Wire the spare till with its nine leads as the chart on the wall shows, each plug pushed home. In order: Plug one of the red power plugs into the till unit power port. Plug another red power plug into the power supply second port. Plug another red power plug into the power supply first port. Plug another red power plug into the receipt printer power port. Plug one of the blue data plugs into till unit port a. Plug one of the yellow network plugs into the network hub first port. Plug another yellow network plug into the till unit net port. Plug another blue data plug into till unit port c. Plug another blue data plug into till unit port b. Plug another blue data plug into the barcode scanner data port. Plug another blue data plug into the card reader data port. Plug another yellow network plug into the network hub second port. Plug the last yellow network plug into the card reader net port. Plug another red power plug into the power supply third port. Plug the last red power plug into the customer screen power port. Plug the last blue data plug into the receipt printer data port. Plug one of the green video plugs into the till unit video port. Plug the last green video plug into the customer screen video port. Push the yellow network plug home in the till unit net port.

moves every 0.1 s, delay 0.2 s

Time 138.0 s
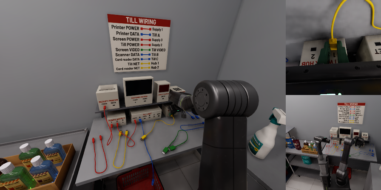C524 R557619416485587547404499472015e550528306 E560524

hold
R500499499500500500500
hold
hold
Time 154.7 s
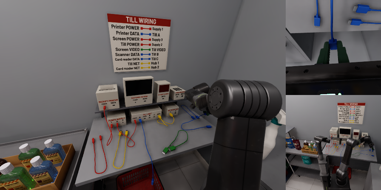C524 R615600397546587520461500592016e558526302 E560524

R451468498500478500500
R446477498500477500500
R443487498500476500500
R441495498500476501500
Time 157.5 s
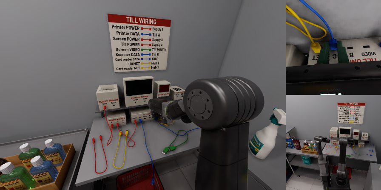C524 R523619404486586548404500472016e538524296 E560524

R499500507
hold
R499500504
R500500502
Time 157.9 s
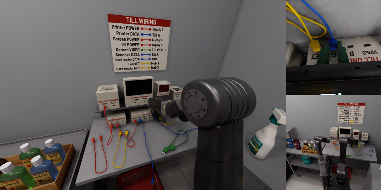C524 R523619406486587547404500472016e538524297 E560524

hold
hold
R500500500500500500500
hold
hold
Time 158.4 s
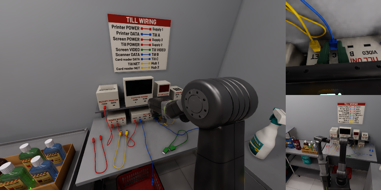C524 R523619405486587548404500472016e538524296 E560524

hold
R501499499
hold
hold
hold
R500499499500500500511
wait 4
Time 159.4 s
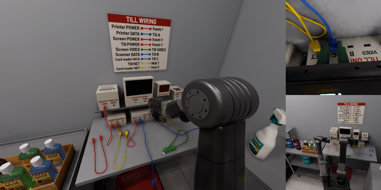C524 R523619405486587548404500472016e538524295 E560524

hold
R502498497
R505489488501500500500
R511480480
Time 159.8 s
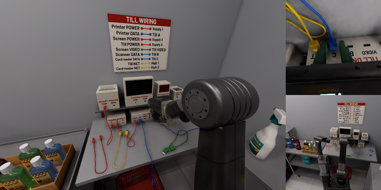C524 R523619405486587548404500472027e538524295 E560524

R524473478498501500500
R538473484496502499500
R550482496495502498500
R558494505494502498500
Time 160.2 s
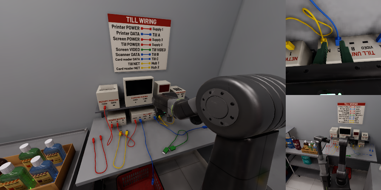C524 R533608397487588546404500473027e543520285 E560524

R561502509494503499500
R561504508494503499500
R561504508494503498500
R561504509494503498500
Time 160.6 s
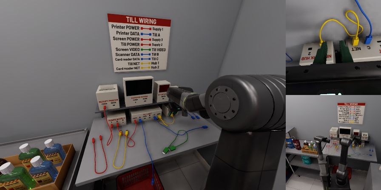C524 R559608400490592538403499476027e549522291 E560524

R560505511494503498500
R559505512494503498500
R556505513495503498500
R551504512496502499500
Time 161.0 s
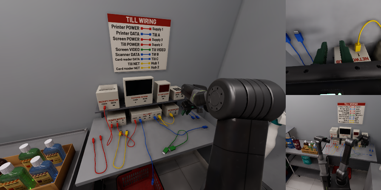C524 R585610405494595530402500481027e558527304 E560524

R540504510497501499500
R528503507498501499500
R513501503
R503500500
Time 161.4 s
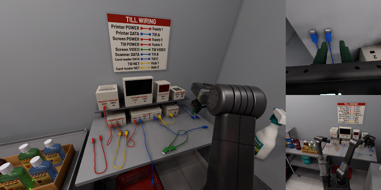C524 R602612410495597525402500482027e565533312 E560524

hold
hold
hold
hold
